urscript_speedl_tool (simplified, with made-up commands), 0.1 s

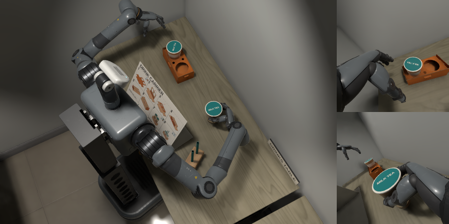R 169 1684 789, -80 47 37, 43 1 90, 73, tips 16 6 124, 28 98 125, 6 93 124, -17 91 121. L -145 1561 1241, 15 96 -22, -84 0 -55, 96, tips 17 13 122, 29 -106 123, 6 -107 124, -18 -107 121. Base. Camera 1792, -4 90 43, 100 4 0

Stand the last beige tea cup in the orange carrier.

right: speedl(in_tool([0.043, 0.001, -0.023, 0.00, 0.00, 0.00]), a=5)
right: rq_move(100)
right: set_thumb([0.000, 0.000, 0.000])
right: set_index([0.000, 0.000, 0.000])
right: set_middle([0.000, 0.000, 0.000])
right: set_ring([0.000, 0.000, 0.000])
left: speedl(in_tool([0.000, 0.000, 0.000, 0.00, 0.00, 0.00]), a=5)
left: rq_move(0)
left: set_thumb([0.000, 0.000, 0.000])
left: set_index([0.000, 0.000, 0.000])
left: set_middle([0.000, 0.000, 0.000])
left: set_ring([0.000, 0.000, 0.000])
set_base([0.000, 0.000, 0.00])
